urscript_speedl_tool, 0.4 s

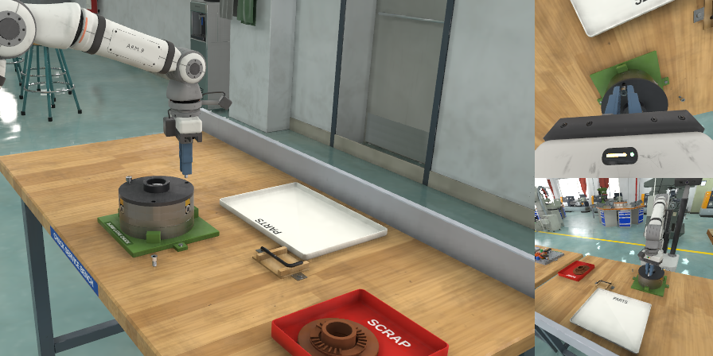R -163 448 1255, 0 100 0, 34 0 -94, 12. Camera 580, 1 35 94, 100 -4 0

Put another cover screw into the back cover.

speedl(in_tool([0.001, -0.001, 0.029, 0.00, 0.00, 0.00]), a=5)
rq_move(255)
